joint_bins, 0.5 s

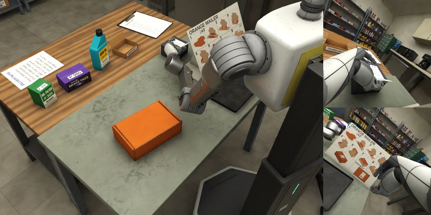R joints -9 102 -34 127 -18 -11 99, 459 -394 245, 19 8 -98, 89 40 21, 30, tips 15 28 134, 25 74 136, 6 74 135, -11 74 131. L joints 25 3 -26 57 -20 5 104, 752 -8 100, 37 -87 -32, -93 -33 -17, 39, tips 14 -21 134, 16 -104 135, 6 -47 80, -11 -43 71. Torso joints 852. Base. Camera -445 752 1087, 60 -32 -73, -48 -88 -1

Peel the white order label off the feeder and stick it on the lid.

128 128 128 128 128 128 128 73 128 128 128 128 128 128 128 128 128 128 128 128 127 128 127 130 128 127 129 94 127 132 128 128 136 128 128 128 128 128 128 128 128 128 128 128
